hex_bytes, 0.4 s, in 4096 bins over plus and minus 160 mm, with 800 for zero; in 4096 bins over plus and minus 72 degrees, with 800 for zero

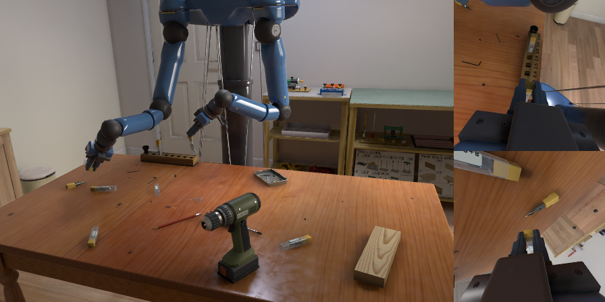R -574 546 1453, -56 77 30, -78 -37 -50, 17. L -173 463 1617, -66 71 25, 35 0 94, 16. Base. Camera 1367, -1 32 95, 100 3 0

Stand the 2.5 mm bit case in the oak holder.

800800800800800800DD47D780682E80A8BB80FFFF800800800
